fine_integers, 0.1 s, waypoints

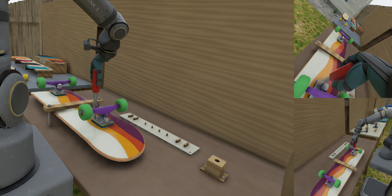R 367 153 236, -1 -1 -100, 24 97 -1, 39, tips 12 14 105, 18 65 105, 3 65 106. Base. Camera 33 -398 377, 72 64 -28, 68 -72 14
36650,15342,23588,-3809,-31082,181,3855,1243,1365,10459,1757,6484,10547,285,6476,10569,0,0,0

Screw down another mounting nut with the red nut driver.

36643,15337,23606,9773,-29875,-12,3927,1262,1258,10456,1754,6418,10544,288,6581,10561,1,16,0
